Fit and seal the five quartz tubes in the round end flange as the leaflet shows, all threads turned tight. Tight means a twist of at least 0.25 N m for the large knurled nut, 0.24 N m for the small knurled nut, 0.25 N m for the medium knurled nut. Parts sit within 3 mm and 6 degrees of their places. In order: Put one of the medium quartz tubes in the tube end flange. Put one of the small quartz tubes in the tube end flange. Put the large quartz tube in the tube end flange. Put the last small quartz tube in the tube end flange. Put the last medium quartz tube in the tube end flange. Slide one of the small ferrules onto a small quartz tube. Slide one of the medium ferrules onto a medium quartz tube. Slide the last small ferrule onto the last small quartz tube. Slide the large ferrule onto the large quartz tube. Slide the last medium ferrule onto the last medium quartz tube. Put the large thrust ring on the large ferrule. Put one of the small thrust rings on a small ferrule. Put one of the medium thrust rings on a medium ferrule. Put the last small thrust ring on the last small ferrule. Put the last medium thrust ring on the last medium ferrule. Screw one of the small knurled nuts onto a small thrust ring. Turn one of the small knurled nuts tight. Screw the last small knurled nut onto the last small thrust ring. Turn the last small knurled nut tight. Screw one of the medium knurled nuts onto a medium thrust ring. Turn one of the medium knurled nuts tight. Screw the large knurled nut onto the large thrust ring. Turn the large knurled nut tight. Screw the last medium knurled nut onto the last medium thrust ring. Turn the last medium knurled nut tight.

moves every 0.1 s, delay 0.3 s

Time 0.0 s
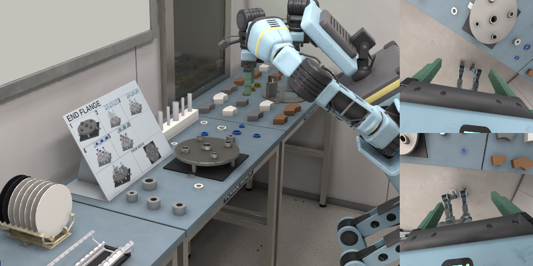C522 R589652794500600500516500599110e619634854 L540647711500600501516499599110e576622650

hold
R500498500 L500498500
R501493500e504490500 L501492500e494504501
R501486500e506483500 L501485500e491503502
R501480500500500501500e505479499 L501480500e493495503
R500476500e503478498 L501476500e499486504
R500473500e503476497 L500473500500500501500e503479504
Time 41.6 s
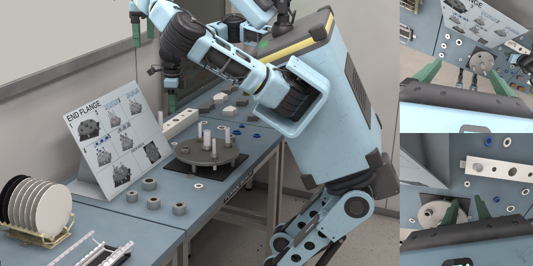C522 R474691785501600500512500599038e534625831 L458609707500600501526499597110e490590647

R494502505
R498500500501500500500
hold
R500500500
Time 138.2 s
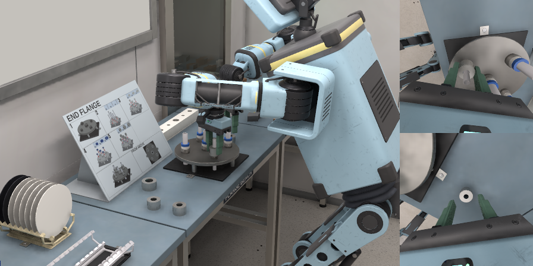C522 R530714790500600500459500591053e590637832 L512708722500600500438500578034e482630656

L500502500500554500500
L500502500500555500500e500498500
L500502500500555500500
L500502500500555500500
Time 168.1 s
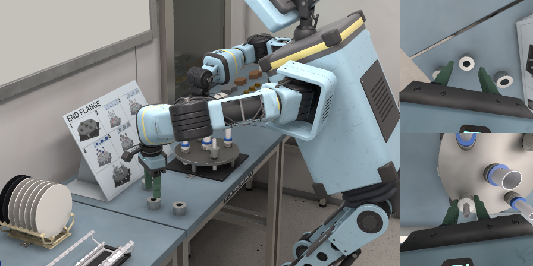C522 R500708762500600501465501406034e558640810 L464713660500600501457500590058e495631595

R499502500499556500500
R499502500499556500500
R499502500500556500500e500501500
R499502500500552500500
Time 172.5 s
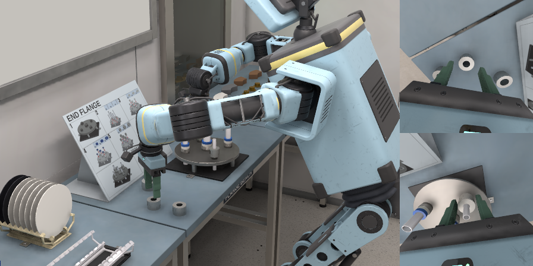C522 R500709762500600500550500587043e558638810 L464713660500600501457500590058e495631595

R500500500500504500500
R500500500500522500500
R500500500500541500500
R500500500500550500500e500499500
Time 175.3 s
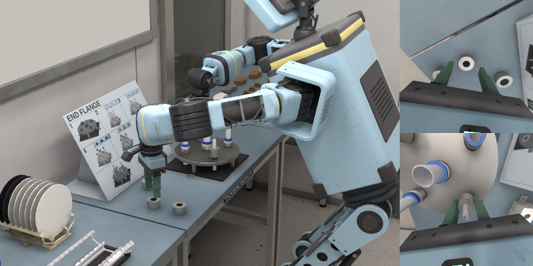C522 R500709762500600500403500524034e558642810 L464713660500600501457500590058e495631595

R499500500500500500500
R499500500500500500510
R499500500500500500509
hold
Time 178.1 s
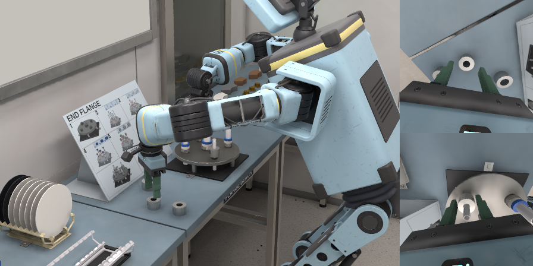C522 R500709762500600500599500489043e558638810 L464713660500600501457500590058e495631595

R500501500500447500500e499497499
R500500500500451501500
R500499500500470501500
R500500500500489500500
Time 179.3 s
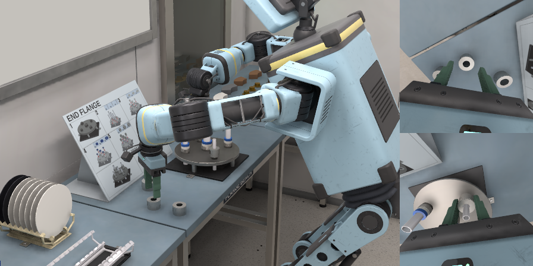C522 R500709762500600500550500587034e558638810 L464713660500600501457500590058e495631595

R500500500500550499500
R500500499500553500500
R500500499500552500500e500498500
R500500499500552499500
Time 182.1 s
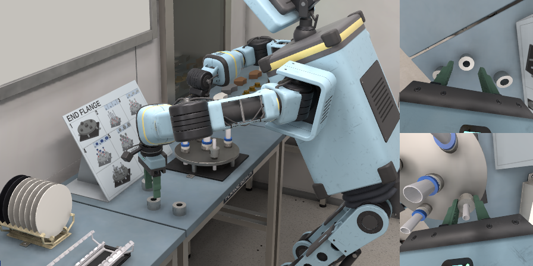C522 R500710762500600500413499550034e558642810 L464713660500600501457500590058e495631595

hold
hold
R501500500500496500500 L500501500
R501500500500478500500 L501506501
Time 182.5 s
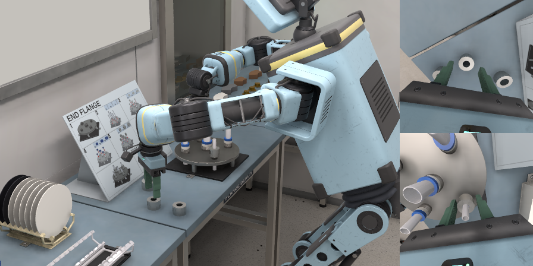C522 R500710762499600500413499550044e558642810 L464713660500600501457500590058e495631595

R500500500500458500500 L501512501
R500500500500448500500 L501517500
R500500500500446500500 L500519500
R500500500500446501500e500495500 L500518500
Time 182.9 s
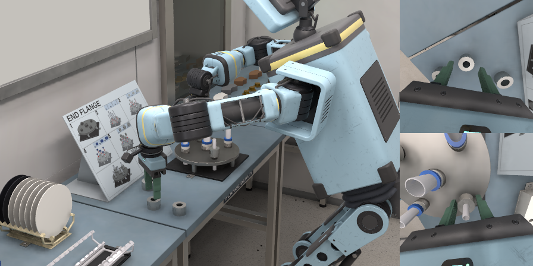C522 R500710762500600500404500529044e558642810 L464715660500600501457500590058e495631595

R500500500500446501500 L500514500
R500500500500446501500 L500508500
R500501500500447500500
R500500500500446500500
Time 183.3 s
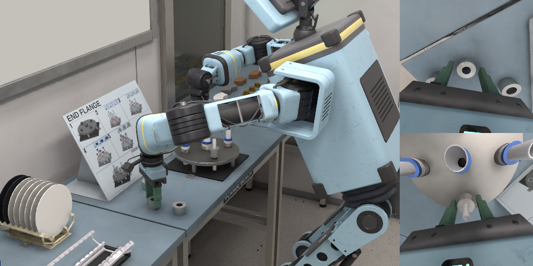C522 R500710762500600500413500451044e558641810 L464723660500600500457500590058e493634597

R500500500500446501500 L500500500
R500500500500446501500e499495500
R500500500500447501500
R500499500500447501500
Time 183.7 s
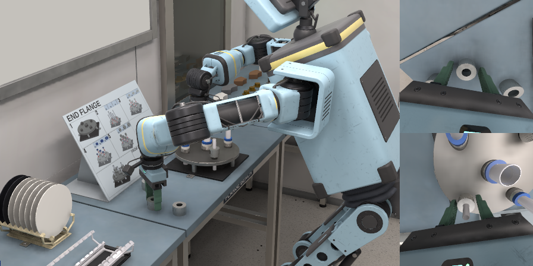C522 R500710762500600500475500403044e558641810 L464724660500600500457500590058e493635598

R500499500500446501500
R500500500500446500500
R500500500500446500500
R500500500500446501500e499496499
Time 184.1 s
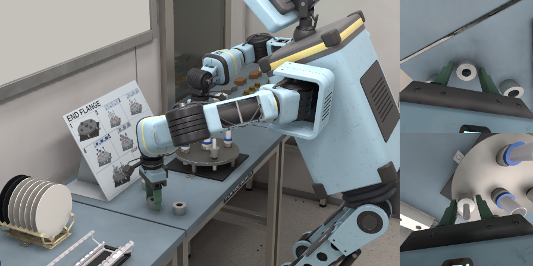C522 R500710762500600500552500415044e558639810 L464724660500600501457500590058e493635597

R500500500500446501500
R500500500500447501500
R500501500500447500500
R500500500500446500500
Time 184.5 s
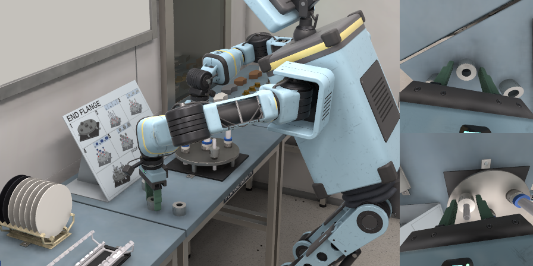C522 R500710762500600500598500479044e558639810 L464724660500600501457500590058e493635598

R500500500500446501500
R500500500500446501500e499496500
R500500500501446501500
R500500500501446500500
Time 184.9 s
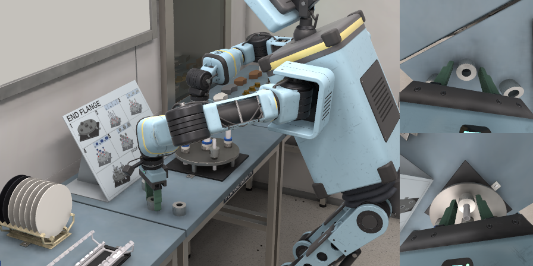C522 R500710762500600500583500556044e558639810 L464724660500600500457500590058e493635598

R500500500500449500500
R500500500500468500500
R500500500500489500500
hold
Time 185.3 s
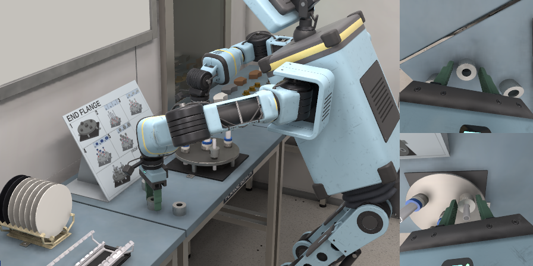C522 R500710762500600500518500598044e557638810 L464724660500600501457500590058e493635597

R500500500500500500481
hold
hold
hold
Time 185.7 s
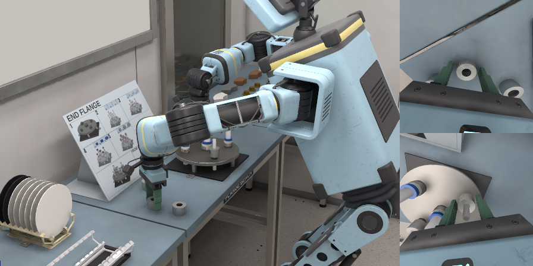C522 R500710762500600500499500600044e557638810 L464724660500600501457500590058e493635597

R500500500500504500500
R500500500500522500500
R500500500500541500500
R500500500500550500500e500498500
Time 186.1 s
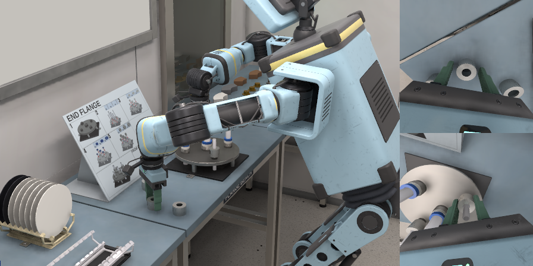C522 R500710762500600500500500600034e557638810 L464724660500600500457500590058e493635597

R500500500499552499500
R500500500499553499500
R500500499499552500500
R500500499500552500500
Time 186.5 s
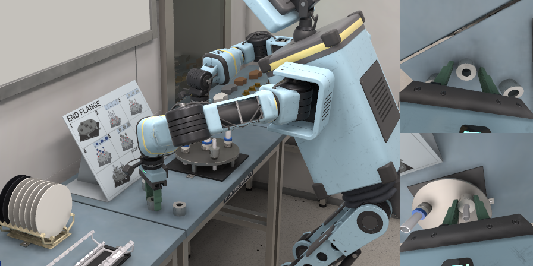C522 R500710762500600501556500583034e558638810 L464724660500600501457500590058e493635597

R500500499500552500500
R500500499500552500500e500499500
R499500499499552499500
R499500499499552499500
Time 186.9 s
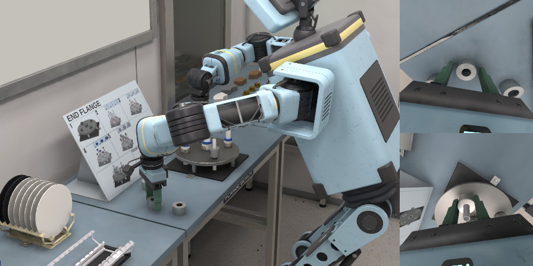C522 R500710762500600500598500519034e558639810 L464724660500600500457500590058e493635597

R499500499500552499500
R499500499500552499500
R499500499500552499500
R499500499499552499500e499499499
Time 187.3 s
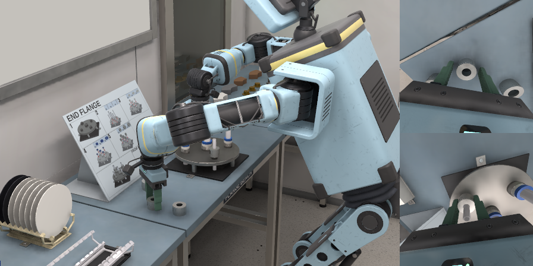C522 R500710762500600500583500444034e558639810 L465724660500600500457500590058e493635597

R499500499499552499500
R499500500499552499500
R498500500499552499500
R498500500499547499500
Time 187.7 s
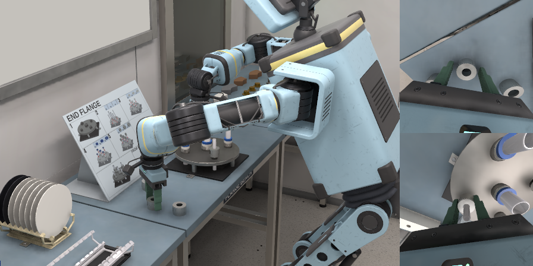C522 R500710762500600501520501402034e558639810 L464724660500600501457500590058e493635597

R498500500499542500500
R498500500499541500500
R499500500499541500500
R499500500499541500500
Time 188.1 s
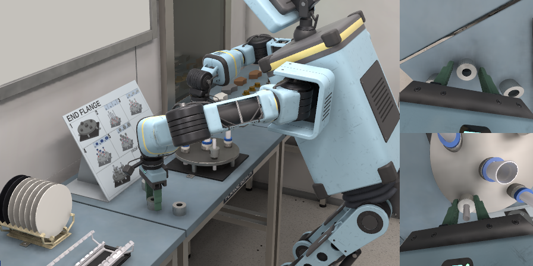C522 R500710762500600501450501414034e558640810 L464724660500600501457500590058e493635597

R500500499499539500500e500499500
R499500499500525500500
R499500499500509500500
hold
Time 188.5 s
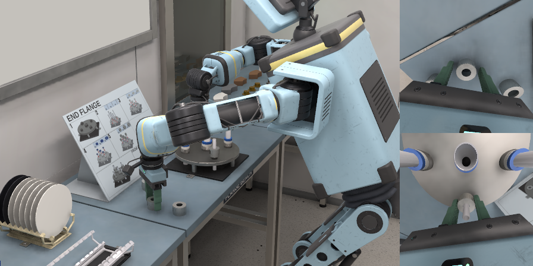C522 R500710762500600500410501456035e558642810 L464724660500600500457500590058e493635597

hold
R499500500500501501510 L500500500499500500474
hold
hold
hold
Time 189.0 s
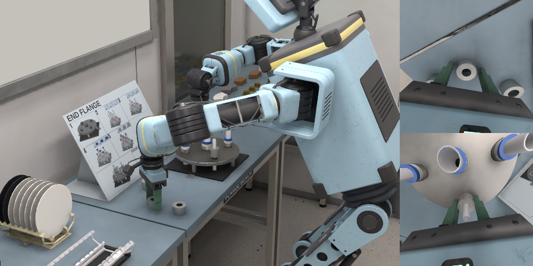C522 R500710762500600500405500469034e558641810 L464724660500600500457500590058e493635598

hold
hold
R500495500 L500497500500495500500
R500486500 L500491501500488500490
R500473500 L501484505500483501500
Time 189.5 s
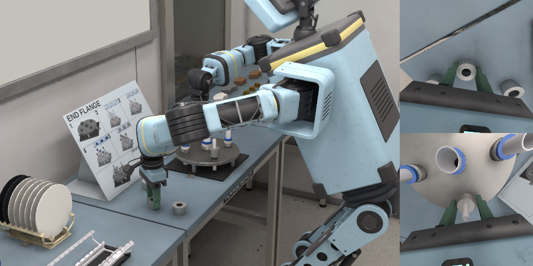C522 R500710762499600500405500470044e558641810 L464724660500600500457500590040e493635598

R501461500 L503478511500482501500e499489501
R504459505 L505475518500482500500
R510465512500500499500 L508475526500481500500
R518475523 L510476532500481500500
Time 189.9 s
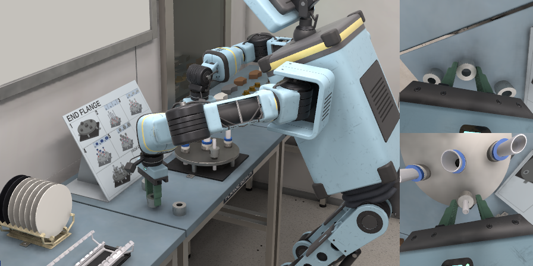C522 R500704762499600500405499470044e558638810 L465721661500600500444500583040e493634597

R527487534 L510480534500482500500
R533495541 L510481535500481500500
R534499542e543497530 L511481536500481500500e490489526
R534501542e545498527 L511481536501482500500e491487528
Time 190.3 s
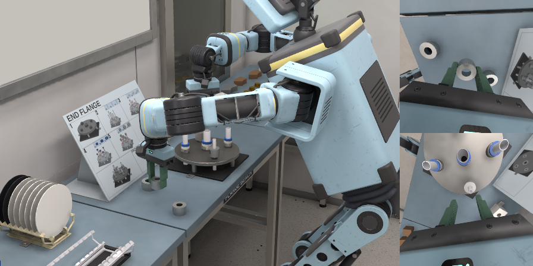C522 R504689767500600500405500470044e563631816 L468710671500600500423500564040e490629603

R534501542e547500524 L511482535501482500500
R533501540e546502520 L510484534500481500500
R532498540e545501516 L510483536500481500500
R527499534500500500500e540502512 L511485536500481500500
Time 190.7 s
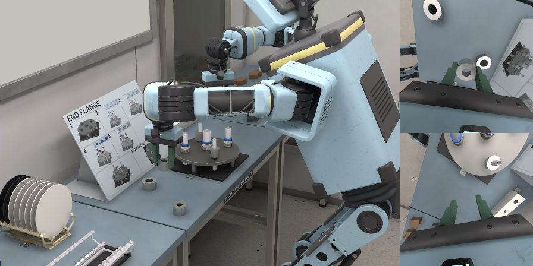C522 R519687785499600500405500470044e582630829 L472702687500600500408500540040e485625614

R519502524e528501507 L511486537500482500500
R511503514 L511488537500482500500
L511490537500481500500
L511493537501481500500
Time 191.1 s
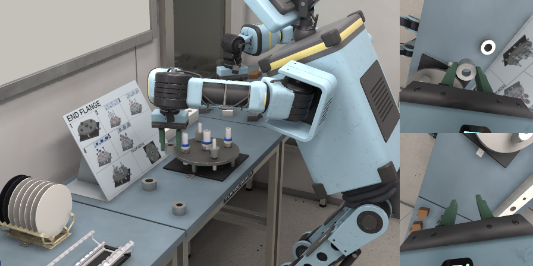C522 R533687801500600500405500470044e601630836 L477695702500600500401500513040e482621628

L512495539501481501500
L512497537500482500500
L510500533500482500500
L508502526500484500500
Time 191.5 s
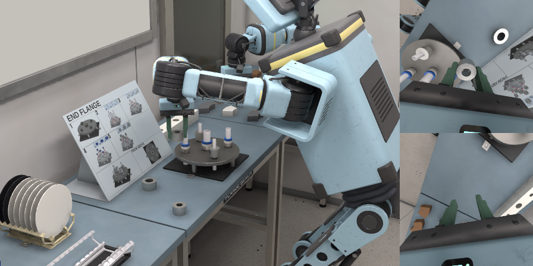C522 R535688805500600500405500470044e605631837 L482691718500600500401500485040e482619643

L505504518501487500500e504498520
L503503510501492500500e503497512
L501501504e501500505
R500500500
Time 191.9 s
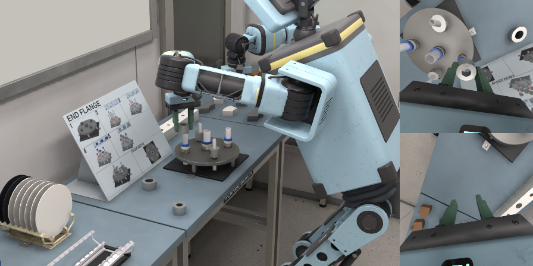C522 R535688805500600500405500470044e605631837 L486691732500600500409500460040e483619658

L500500500500500500500
hold
hold
hold
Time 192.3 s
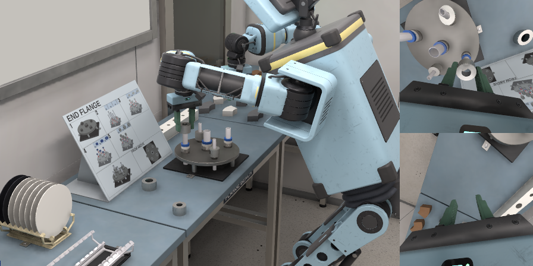C522 R535688805500600500405500470044e605631837 L487692735500600500412500453040e484619661

L500503500
L500506500
L500512500
L500515500
L500514500
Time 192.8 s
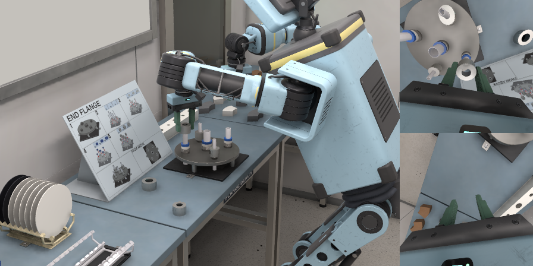C522 R535688805500600500405500470044e605630837 L487693735500600500412500453040e484619661

L500509500
L501507500
L501508500
L500512499
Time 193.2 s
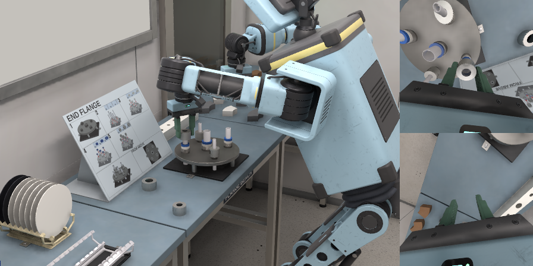C522 R535688805500600500405500470044e605630837 L487698735500600500412500453040e483622661

L500515499
L500517499
L500516500
L500510500
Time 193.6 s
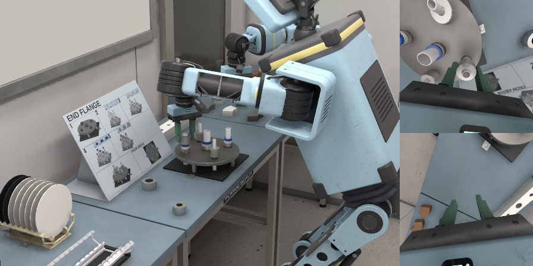C522 R535688805500600500405500470044e605630837 L487703735500600500412500453040e483624662

hold
hold
hold
hold
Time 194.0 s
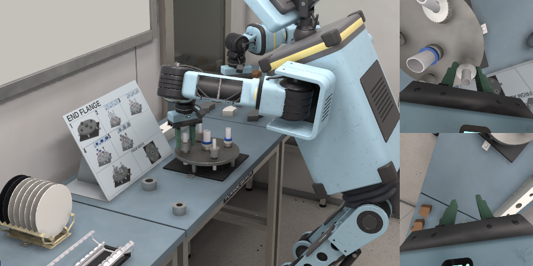C522 R535688805500600500405500470044e605630837 L487708735500600500412500453040e483628663

L500502500500521500500
L500502500500543500500
L500502500500552500500e500502501
L500502500500553500500
L500502500500552500500
L500502500500553500500
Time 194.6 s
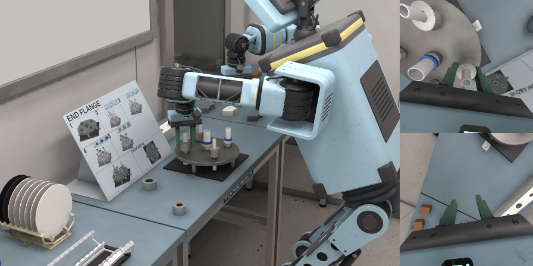C522 R535688805500600500405500470044e605630837 L487708735500600500402500482040e483628662

L500502500500553500500
L500502500500553500500e500501500
L500502500500553500500
L500502500500553500500
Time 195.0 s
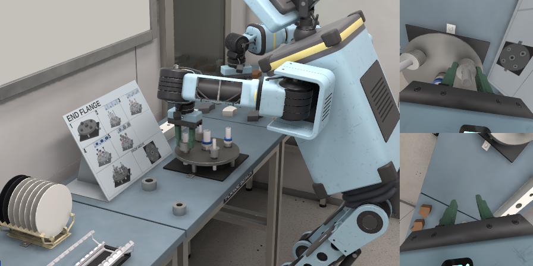C522 R535688805500600500405500470044e605630837 L487708735500600500417500556040e483629662

L500502500500553500500
L500502500500553500500
L500502500500554500500e500501500
L500502500500553500500
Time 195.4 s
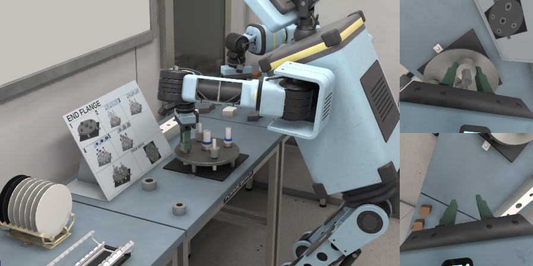C522 R535688805500600500405500470044e605630837 L487708735500600500481500598040e483630662

L500502500500553500500
L500502500500553500500
L500502500500554500500
L500502500500550500500e500500501
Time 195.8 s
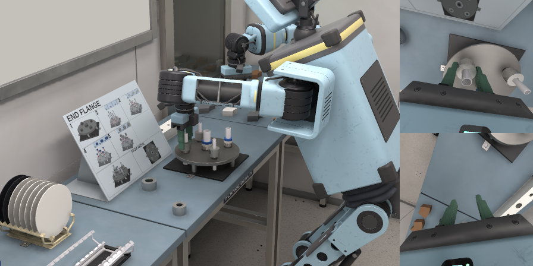C522 R535688805500600500405500470044e605630837 L487708735500600500556500583040e483631662

L500502500500532500500
hold
hold
hold
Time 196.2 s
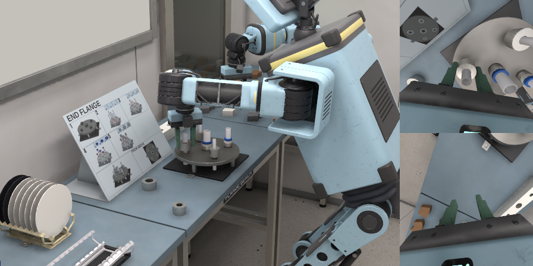C522 R535688805500600500405500470044e605631837 L487708735500600500598500521040e483632662

L500502500500501500510
L500502500500501500509
L500502500
hold
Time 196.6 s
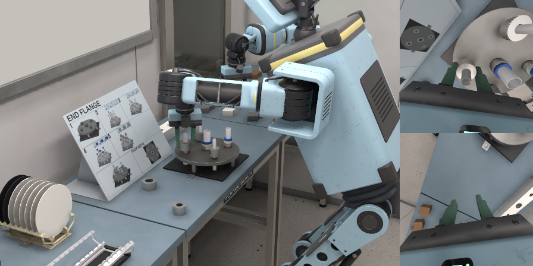C522 R535688805500600500405500470044e605631837 L487708735500600500599500511040e483631662

L501500500500487500500
L500500500500466500500
L500500500500451500500
L500500500500446500500e500497500
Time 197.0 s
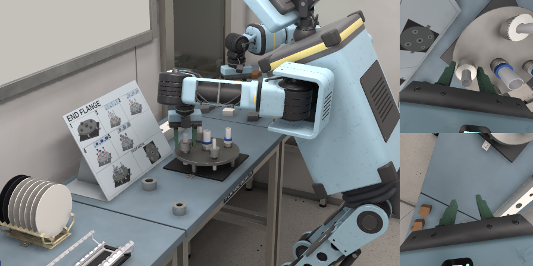C522 R535688805500600500405500470044e605631837 L487708735500600500599500513049e483632662

L500500500500445500500
L500499500500445500500
L500499500500445500500e501496502
L500500499500446500500
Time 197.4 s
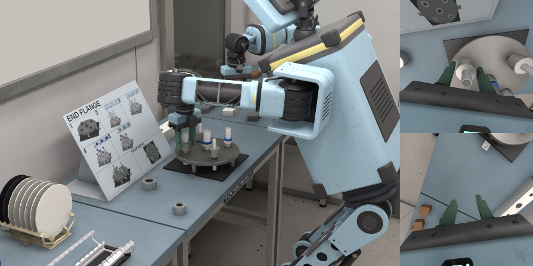C522 R535688805500600500405500470044e605631837 L487709735500600500566500575049e483632662

L500500500500445500500
L500502499500445500500
L500500500500445500500
L500500500500445500500e500497500
